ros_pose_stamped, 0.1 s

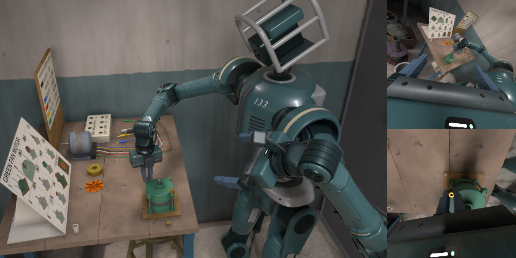R 441 -160 107, 0 0 -100, -100 -7 0, 11. L 346 343 505, 39 -81 -43, -72 -56 40, 110. Base. Camera 653 940 973, -29 -81 -51, -94 34 0
right_pose: {position: {x: 0.4410, y: -0.1602, z: 0.1066}, orientation: {x: 0.733, y: -0.681, z: 0.000, w: 0.001}}
right_gripper: {position: 0.0111}
left_pose: {position: {x: 0.3463, y: 0.3430, z: 0.5051}, orientation: {x: 0.800, y: -0.273, z: 0.376, w: 0.380}}
left_gripper: {position: 0.1100}
base: {forward: 0.0000, left: 0.0000, turn_left: 0.000}

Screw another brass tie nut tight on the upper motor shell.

right_pose: {position: {x: 0.4412, y: -0.1599, z: 0.1066}, orientation: {x: 0.753, y: -0.658, z: 0.000, w: 0.001}}
right_gripper: {position: 0.0071}
left_pose: {position: {x: 0.3460, y: 0.3430, z: 0.5054}, orientation: {x: 0.800, y: -0.273, z: 0.376, w: 0.380}}
base: {forward: -0.0001, left: -0.0001, turn_left: 0.000}
